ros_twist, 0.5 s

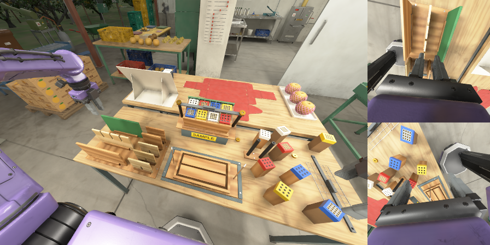R 307 -379 322, 0 1 -100, -94 35 0, 94. L 469 513 293, 0 0 -100, 100 -6 0, 25. Base. Head 13 47. Camera 128 18 677, 67 15 -73, 22 -98 0

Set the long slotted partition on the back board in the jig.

right_twist: {linear: {x: 0.000, y: 0.000, z: 0.000}, angular: {x: 0.00, y: 0.00, z: 0.00}}
right_gripper: {position: 0.094}
left_twist: {linear: {x: -0.014, y: 0.008, z: -0.104}, angular: {x: 0.00, y: 0.00, z: 0.00}}
left_gripper: {position: 0.025}
cmd_vel: {linear: {x: 0.000, y: 0.000}, angular: {z: 0.000}}
head: {pan: 0.00, tilt: 0.00}
